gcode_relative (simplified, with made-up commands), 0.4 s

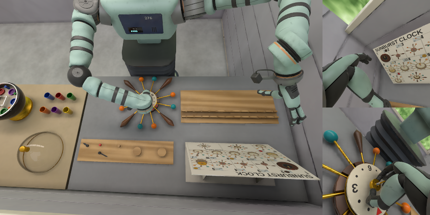R 366 1 774, 0 -1 -100, -100 -1 0, 11, tips 14 23 90, 15 55 91, 6 38 53. L 531 478 1101, 0 0 -100, -80 -61 0, 81, tips 13 28 92, 18 -107 92, 4 -108 93. Base. Camera 731 146 1619, -35 -7 -93, -4 100 -6

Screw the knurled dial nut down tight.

T1 G91 G1 X0.9 Y-0.5 Z-0.1 A0.0 B0.0 C-49.4 S0.0
T2 G91 G1 X-0.2 Y-0.3 Z0.2
